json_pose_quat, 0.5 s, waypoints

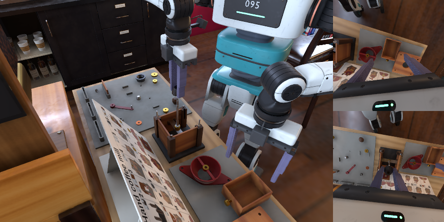R 467 -72 1032, 0 -1 -100, 41 91 -1, 33. L 533 220 957, 0 0 -100, 0 100 0, 113. Base. Camera 933 272 1455, -57 -48 -66, -62 78 -3
{"right": {"position": [0.467, -0.072, 1.032], "rotation": [0.001, 0.208, 0.978, -0.005], "gripper": 0.033}, "left": {"position": [0.533, 0.220, 0.957], "rotation": [0.000, 0.000, -1.000, 0.000], "gripper": 0.113}, "base": [0.000, 0.000, 0.000]}

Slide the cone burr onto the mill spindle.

{"right": {"position": [0.468, -0.067, 1.026], "rotation": [0.001, 0.207, 0.978, -0.003], "gripper": 0.000}}
